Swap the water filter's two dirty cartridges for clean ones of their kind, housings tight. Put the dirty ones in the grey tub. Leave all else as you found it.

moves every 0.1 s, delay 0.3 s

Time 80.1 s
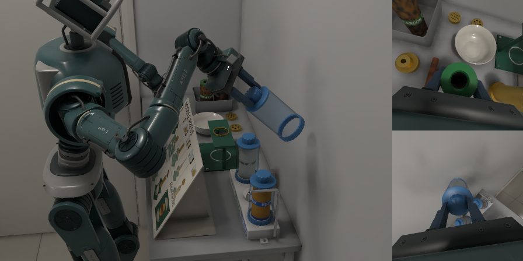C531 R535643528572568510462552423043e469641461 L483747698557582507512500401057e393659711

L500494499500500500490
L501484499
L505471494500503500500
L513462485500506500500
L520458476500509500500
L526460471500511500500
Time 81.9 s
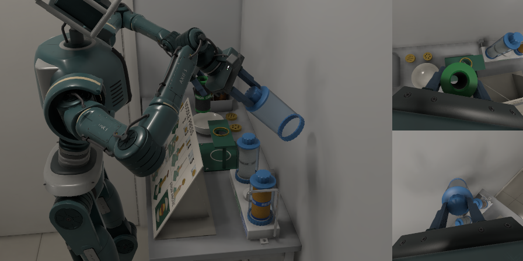C531 R535643528572568510462552423043e469640461 L510703654555582486476500403057e427651714

L512487445500501499500
L511489444e554485461
L511491444e550486457
L512492445e545489454
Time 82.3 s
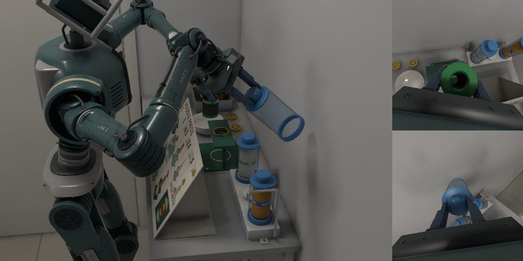C531 R535643528572568510462551423043e469640461 L516696632555582485474500403057e451644706

L513496445500499500500e541492452
L514499445500498500500e537496449
L516504446500498500500e532499447
L518509448500497499500
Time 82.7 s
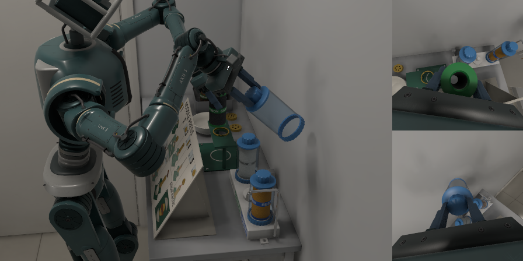C531 R535643528572568510462551423043e469640461 L521692609555582485473500404057e473639689

L521517453500496499500
L524525457499495500500
L526533465499495500500
L527540474500494499500
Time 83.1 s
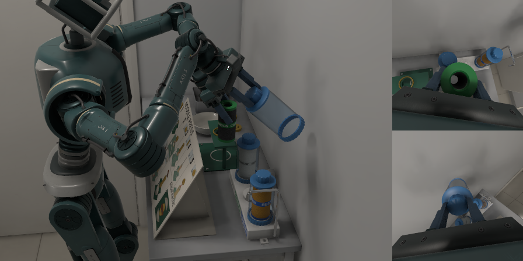C531 R535643528572568510462551423043e469640461 L528694586555582487477500403057e487638667

L527545483500493499500e506526466
L526546491500493499500
L522541497500494499500
L516533500500496500500
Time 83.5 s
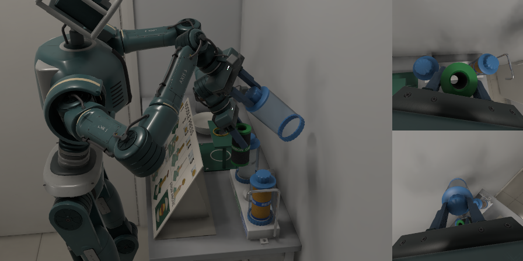C531 R535643528572568510462551423043e469640461 L539707571556582491485500401057e493648648

L510519501500498500500
L504508501
hold
hold
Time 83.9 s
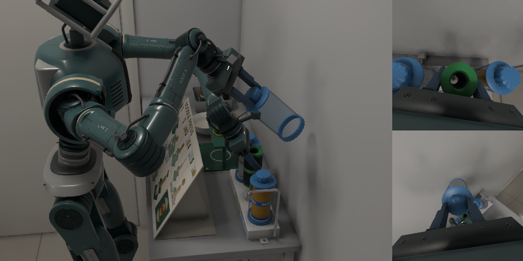C531 R535643528572568510462552423043e469640461 L548724568557582496494500400057e494658638

hold
hold
hold
L500499501
hold
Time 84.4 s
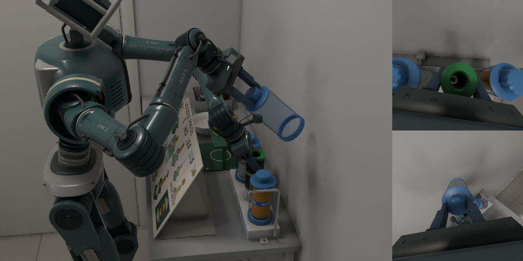C531 R535643528572568510462552423043e469640461 L549726568557582497494500400057e494659637

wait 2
L499506500500499500500
L499513501
L499515501
L500513501
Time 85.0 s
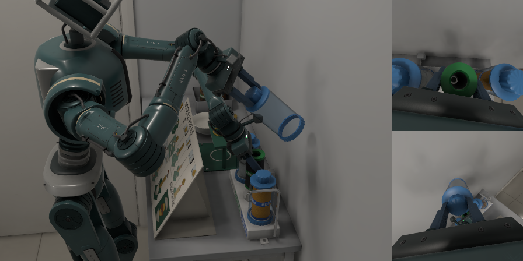C531 R535643528572568510462552423043e469640461 L549726568557582497494500400057e494659638

L500511500
L499511500
hold
L500502500
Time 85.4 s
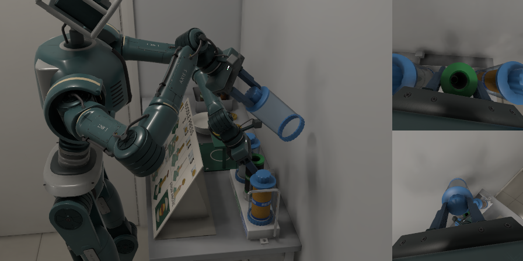C531 R535643528572568510462552423043e469640461 L549731569557582497495500400057e493662637

hold
hold
L500500500
hold
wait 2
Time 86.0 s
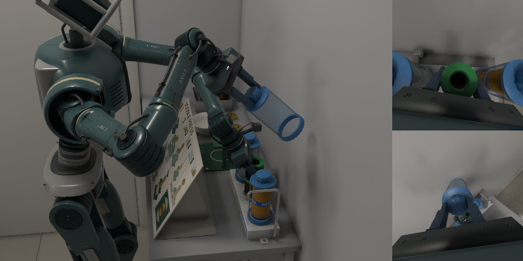C531 R535643528572568510462552423043e469640461 L549734569557582497495500400057e493664636

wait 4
L500500500500500500520
hold
hold
hold
R500501500500500501500 L499497500
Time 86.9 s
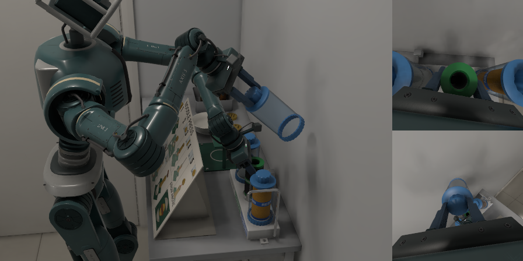C531 R535643528572568510462552423043e469640461 L549734569557582497495500400062e493664636

R499505499499500506500 L497489500
R499512498499499511500 L496477501
R501519500499500517500 L494462501500501500500
R505524505499502521500 L494452503499504499500
